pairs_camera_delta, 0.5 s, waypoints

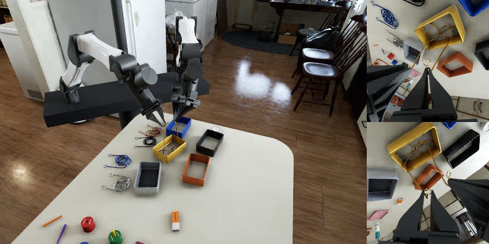R -77 4 876, 54 81 25, 82 -57 5, 12. L -31 -11 902, -24 97 0, 84 20 50, 2. Camera 679, 2 -81 -59

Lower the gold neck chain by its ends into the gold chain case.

R: position x=+0 y=+67 z=+49 rotation rx=+2.9 ry=-8.0 rz=+2.4 grip=-10 | L: position x=-2 y=+66 z=+46 rotation rx=+5.6 ry=+2.7 rz=+1.0 grip=-2
